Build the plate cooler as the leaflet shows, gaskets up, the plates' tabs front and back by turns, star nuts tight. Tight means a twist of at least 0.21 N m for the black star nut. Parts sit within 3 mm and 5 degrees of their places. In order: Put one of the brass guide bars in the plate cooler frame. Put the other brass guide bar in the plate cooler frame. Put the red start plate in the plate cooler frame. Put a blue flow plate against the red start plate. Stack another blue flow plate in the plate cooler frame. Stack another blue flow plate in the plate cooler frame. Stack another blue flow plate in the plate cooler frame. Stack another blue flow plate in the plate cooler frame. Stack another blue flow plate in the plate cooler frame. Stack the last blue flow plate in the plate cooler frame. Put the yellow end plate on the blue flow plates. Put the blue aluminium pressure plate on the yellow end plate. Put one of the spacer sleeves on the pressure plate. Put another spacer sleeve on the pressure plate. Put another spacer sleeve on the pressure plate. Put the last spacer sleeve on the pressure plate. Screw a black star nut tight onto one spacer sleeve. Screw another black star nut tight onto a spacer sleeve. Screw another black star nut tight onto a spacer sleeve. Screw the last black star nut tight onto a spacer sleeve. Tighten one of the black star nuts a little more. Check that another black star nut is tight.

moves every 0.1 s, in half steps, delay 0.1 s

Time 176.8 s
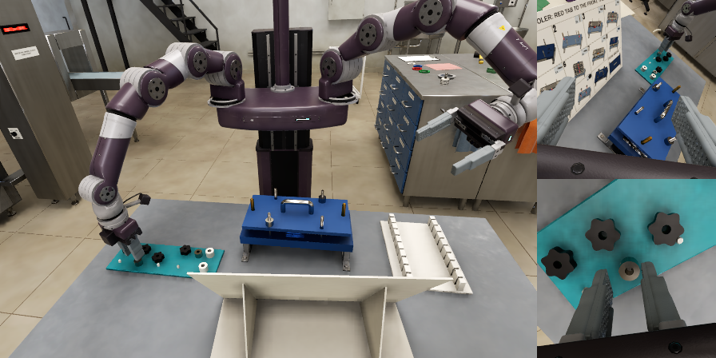C531 R400653404506599511588500452030e420545440 L578569385411541479466472590093e595511446

R501528501
R501520501
R500510503
R500504503
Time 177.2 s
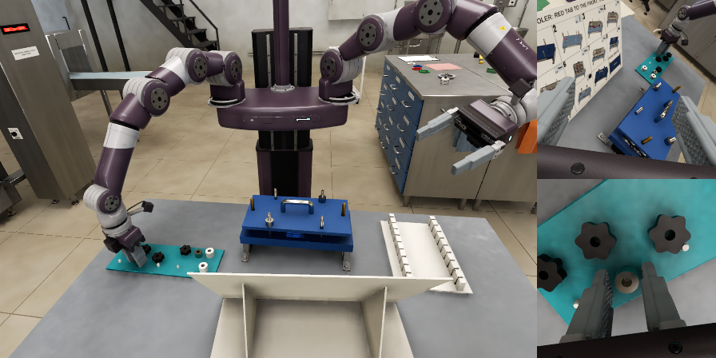C531 R400658404506599511588500452030e420551440 L578569385411541479466472590093e595511446

hold
hold
R500498500500500500470
hold
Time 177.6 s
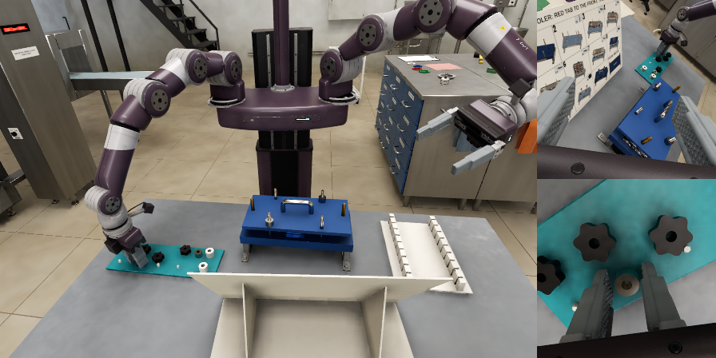C531 R400659404506599511588500452030e420551440 L578569385411541479466472590093e595511446

R500498503
hold
R500494503
R500480503
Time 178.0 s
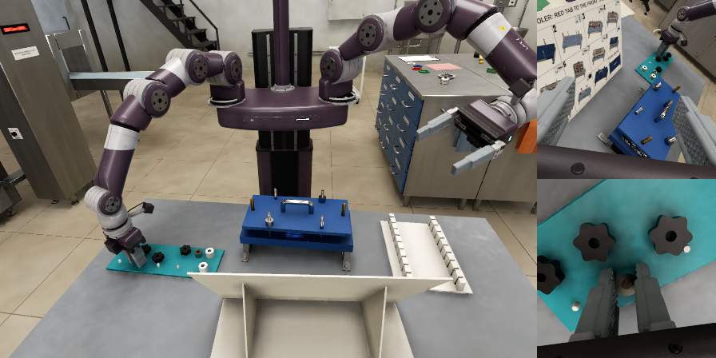C531 R400659404506599511588500452020e420551440 L578569385411541479466472590093e595511446

R500464503
R500456503
R501458501
R501474501
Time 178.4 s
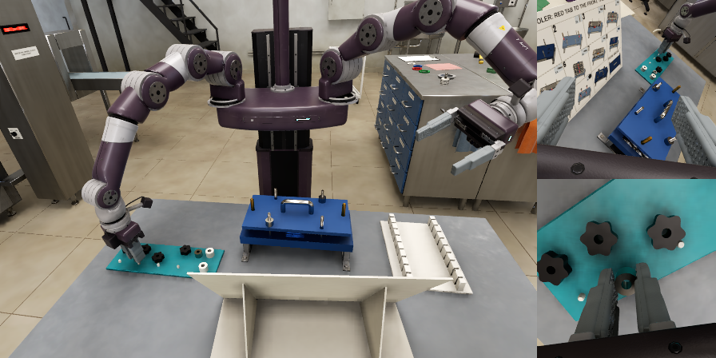C531 R400653404506599510588500452020e420545440 L578569385411541479466472590093e595511446

hold
R499498501
hold
R500494503
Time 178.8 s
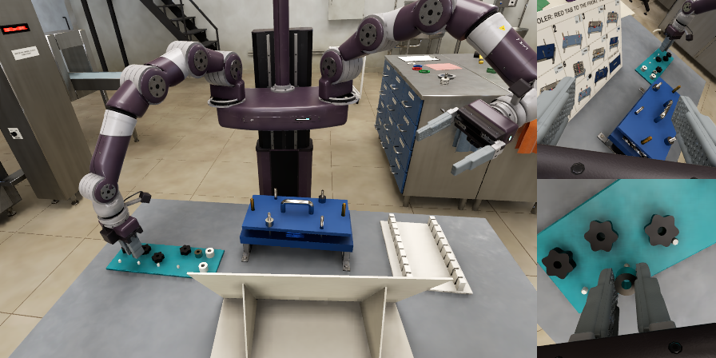C531 R400650404506599511588500452020e421543440 L578569385411541479466472590093e595511446

R508472503
R521448502
R548426503
R573416504
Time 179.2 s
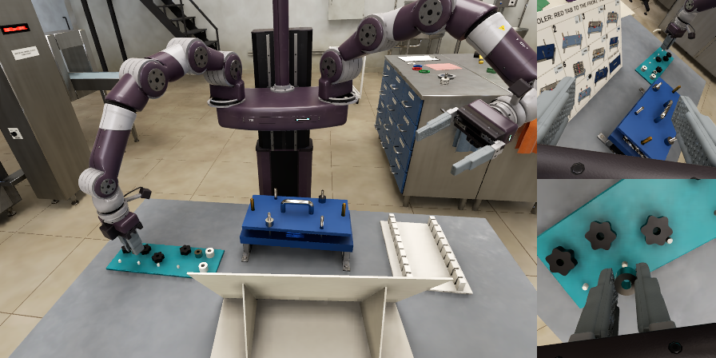C531 R402645404506599510588500452020e422537440 L578569385411541479466472590093e595511446

R593414504
R603420506
R607424504
R610428504
